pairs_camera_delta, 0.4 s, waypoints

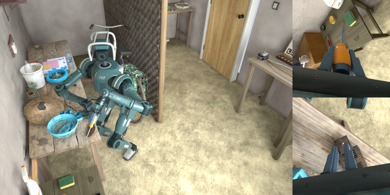R -456 210 1862, 1 79 62, 94 20 -27, 14. L -355 162 1486, -36 93 -6, 35 19 92, 30. Base. Camera 1349, -1 -79 -62

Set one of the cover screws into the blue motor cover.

R: position x=+5 y=+12 z=+8 rotation rx=+0.1 ry=-0.1 rz=+0.0 | L: position x=+0 y=+0 z=+0 grip=-30 | base forward=+0 left=+0 turn_left=+0.0
